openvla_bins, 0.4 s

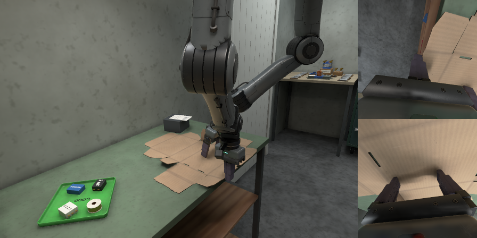R 148 140 1001, -13 86 50, -71 27 -65, 93. L 184 210 804, 6 94 32, -71 -19 68, 0. Base. Camera 483, -6 -94 -32

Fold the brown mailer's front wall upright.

128 128 128 128 128 128 254 121 107 127 128 128 128 3 128 128 128
